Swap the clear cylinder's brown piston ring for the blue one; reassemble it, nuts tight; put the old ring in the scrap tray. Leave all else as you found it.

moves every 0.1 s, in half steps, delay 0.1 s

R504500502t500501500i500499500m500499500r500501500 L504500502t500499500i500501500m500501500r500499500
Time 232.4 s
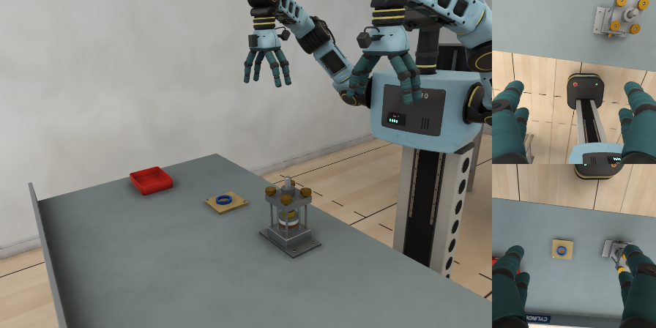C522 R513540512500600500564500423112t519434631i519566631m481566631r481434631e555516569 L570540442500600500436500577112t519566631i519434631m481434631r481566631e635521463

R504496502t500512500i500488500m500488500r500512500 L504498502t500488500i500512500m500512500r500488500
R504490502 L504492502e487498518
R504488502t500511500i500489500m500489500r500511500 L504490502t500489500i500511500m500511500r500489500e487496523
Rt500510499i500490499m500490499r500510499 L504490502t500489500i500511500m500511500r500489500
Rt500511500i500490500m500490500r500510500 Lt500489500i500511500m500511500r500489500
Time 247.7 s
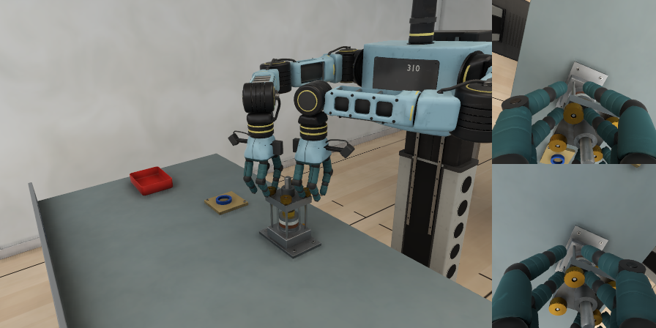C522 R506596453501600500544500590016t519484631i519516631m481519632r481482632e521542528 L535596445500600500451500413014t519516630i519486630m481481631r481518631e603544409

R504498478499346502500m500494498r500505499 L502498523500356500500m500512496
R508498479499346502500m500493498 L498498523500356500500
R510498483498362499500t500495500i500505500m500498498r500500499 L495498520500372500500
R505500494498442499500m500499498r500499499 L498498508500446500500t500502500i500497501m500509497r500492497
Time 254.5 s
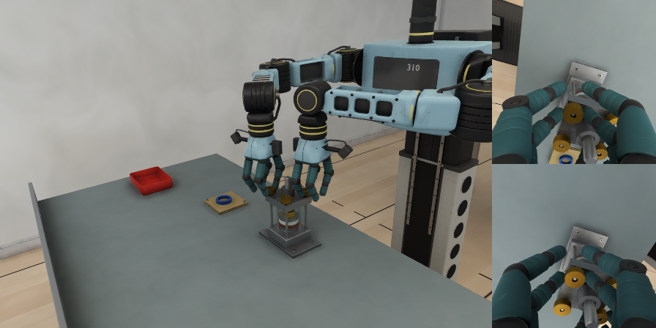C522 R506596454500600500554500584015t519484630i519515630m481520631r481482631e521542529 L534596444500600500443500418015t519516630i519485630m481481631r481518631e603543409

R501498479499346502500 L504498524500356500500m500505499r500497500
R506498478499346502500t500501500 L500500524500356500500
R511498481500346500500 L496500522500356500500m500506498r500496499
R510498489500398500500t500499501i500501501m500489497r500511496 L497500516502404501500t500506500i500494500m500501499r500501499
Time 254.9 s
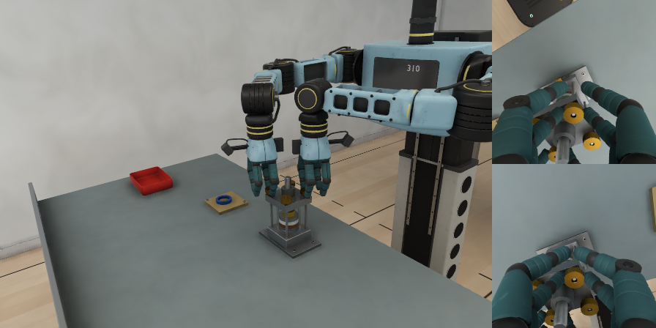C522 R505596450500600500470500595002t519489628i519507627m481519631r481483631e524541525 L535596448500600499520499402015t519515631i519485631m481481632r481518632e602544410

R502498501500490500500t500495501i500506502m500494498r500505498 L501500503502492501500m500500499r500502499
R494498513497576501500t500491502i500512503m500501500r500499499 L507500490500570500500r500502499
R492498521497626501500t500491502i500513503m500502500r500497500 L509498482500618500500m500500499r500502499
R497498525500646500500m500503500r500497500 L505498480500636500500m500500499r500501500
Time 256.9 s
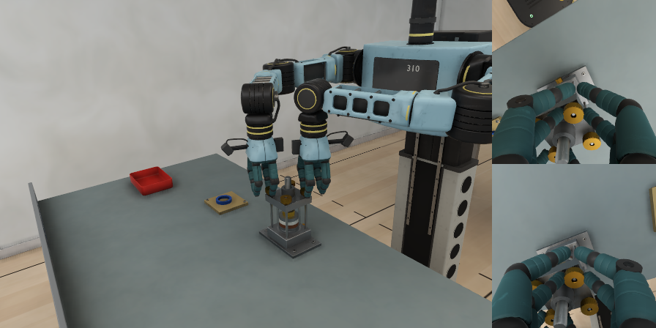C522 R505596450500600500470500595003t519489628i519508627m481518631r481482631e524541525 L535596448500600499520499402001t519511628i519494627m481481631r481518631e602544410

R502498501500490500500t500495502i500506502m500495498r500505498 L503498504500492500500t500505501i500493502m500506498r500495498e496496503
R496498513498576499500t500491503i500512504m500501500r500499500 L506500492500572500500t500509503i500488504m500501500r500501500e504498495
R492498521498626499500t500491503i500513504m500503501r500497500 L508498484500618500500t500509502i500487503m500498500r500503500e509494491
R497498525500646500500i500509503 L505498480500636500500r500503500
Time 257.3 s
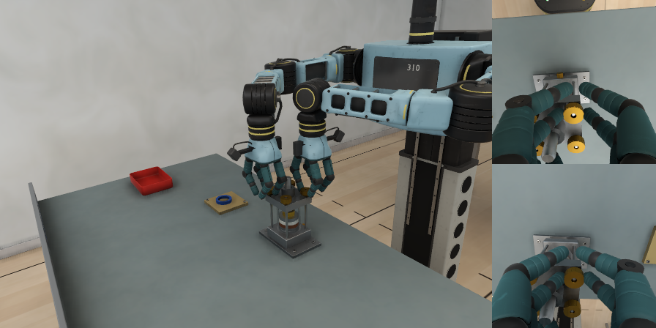C522 R506596449500600500448500585011t519485630i519512628m481519630r481481631e524541524 L535596449500600500541500409010t519515629i519489628m481481631r481518631e601544411

R500500527500652500500r500497500 L501498479500640500500i500494501m500498500r500503500
R508498526500654500500 L497498479500642500500i500497501r500501500
R513500524500654500500r500499500 L492500480500642500500t500500501
R516498521501654498500r500501500 L488500483500644500500
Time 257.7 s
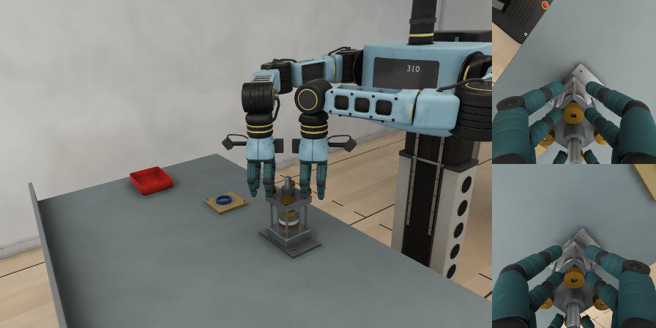C522 R505596453500600500528501596025t519479631i519520631m481521631r481478631e522542528 L535595445500600500466500406025t519521630i519480631m481479631r481521631e603543409

R520500518501654498500r500501500 L484500488500644500500
Rt500505500i500495500m500495500r500505500 L490498493t500495500i500505500m500505500r500495500
R503500504500512500500 L500498500499512502500
R492498494500430500500i500496500r500505500 L513498506499434502500r500495500
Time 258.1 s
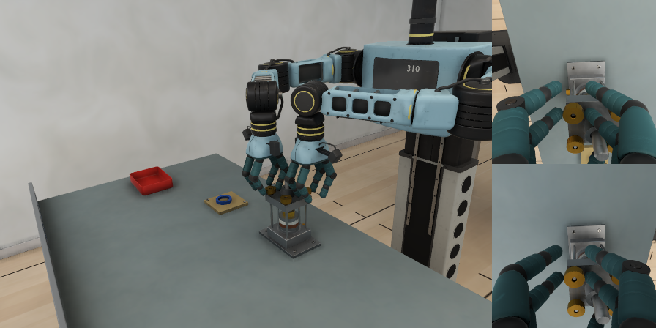C522 R508596455500600500589500545024t519480631i519520631m481521631r481479631e520542532 L532596443501600500410501456024t519520631i519479631m481479631r481521631e602543410

R488498488500380500500t500501499i500497499m500495498r500503499 L516498512499390502500t500498499i500502499m500503499r500497499
R487498485500362500500t500503498i500493497m500490496r500508497 L515500514500372500500t500496498i500506497m500508497r500492497
R491498482500356500500t500501500i500499500m500496499r500503500 L513500519500366500500t500499500i500501500m500504499r500496499
R494498480499356502500t500500501i500501501m500496499r500503500 L510500520500366500500t500501501m500505500
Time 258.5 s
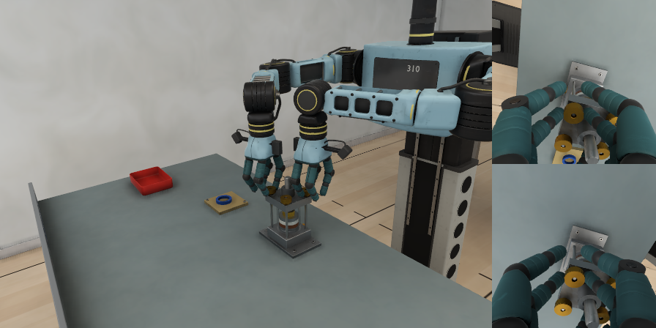C522 R506596454500600500557500582014t519484630i519515630m481519631r481482631e521542529 L534596444500600500439500420014t519515630i519484630m481481631r481518631e603543409

R499498479499354502500m500495499r500504500 L507498523500364500500t500502501r500496500
R503498479499354502500 L500498522500364500500m500506500
R508498479499354502500i500501500m500494499r500505499 L496500522500364500500m500507499r500495499
R510500485500378500500t500495500i500506500m500500499r500499499 L496500518500388500500t500505500i500495500m500501498r500500499
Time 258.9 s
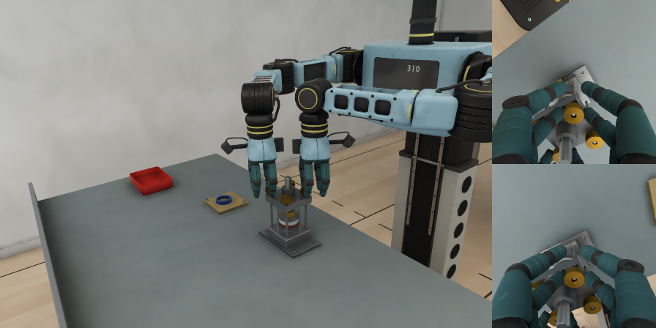C522 R505595450500600500478500598015t519484631i519515631m481519632r481482632e523542525 L535595447500600499512500401015t519516631i519484631m481481632r481519632e602544410

R507500490500422500500 L497500512500428500500m500500498r500501499
Rr500499499 Li500495500
Rm500500499r500499499 Lt500502500m500500499
Lm500500499r500500499
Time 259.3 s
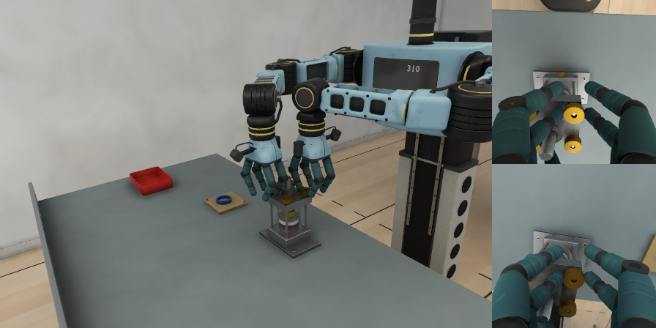C522 R506596448500600500431500573024t519480631i519520631m481520631r481480631e525541522 L534596450500600499557499418024t519520631i519480631m481480631r481520631e600544411

Rm500500499
R503498504 Lr500501499
hold
Rm500501500r500499501 Lm500500501r500501500
Lr500500501
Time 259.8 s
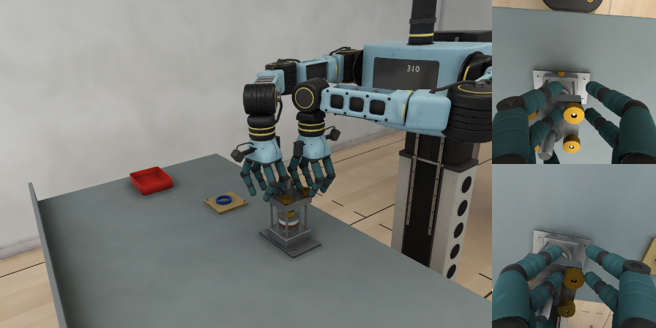C522 R506596448500600500430500572026t519479631i519521631m481520630r481479631e525541523 L534596450500600499558499419026t519521631i519479631m481480630r481521630e600544411

Rm500501501 Lm500499501
hold
R501498503500508500500 L503500499502506501500
R498498508500546500500 L505500494500542500500
R495498515500590500500 L508498488500584500500
R495498520500622500500 L508498484500614500500
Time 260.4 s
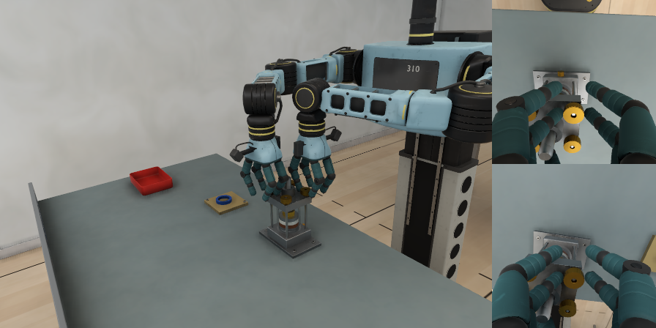C522 R506595448500600500436500577026t519479631i519521631m481522631r481478631e525541523 L534596449500600500553500415026t519521631i519479631m481479631r481521631e601544411

R498500523500638500500 L506498483500628500500
R501500525500644500500 L502498481500634500500
R506498525500646500500 L498498481500636500500
R508498524500646500500 L493498481500636500500
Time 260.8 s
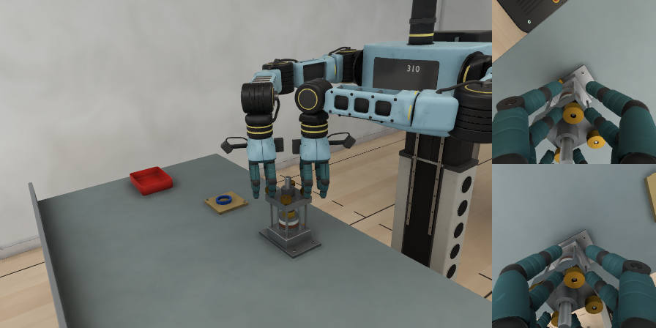C522 R505596451500600500503500600026t519479631i519521631m481522631r481478631e523542526 L535595446500600500488500401026t519521631i519479631m481479631r481521631e602544410

R514498522500646500500 L490500484498634499500
R517500519500646500500 L486500487497634501500
R517500515500630500500t500505500i500495500m500495500r500506500 L485500490499620502500t500495500i500505500m500505500r500495500
R508498506500552500500 L495498497500548500500
